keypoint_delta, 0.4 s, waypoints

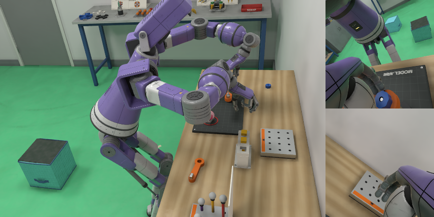R 266 799 1145, 0 100 0, 97 0 -23, 45, tips 15 17 125, 24 77 125, 6 77 126, -10 40 66. L 266 819 1464, 0 100 3, 96 -1 30, 40, tips 15 -19 124, 23 -74 126, 6 -74 125, -10 -41 62. Base. Camera 970, -6 55 83, 99 12 0

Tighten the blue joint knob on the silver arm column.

R500500500504500499495500501t500500500i500500500m500499500r500500500 L500498501463500533536501466t500500500i500500500m500500500r500501504 B500500500
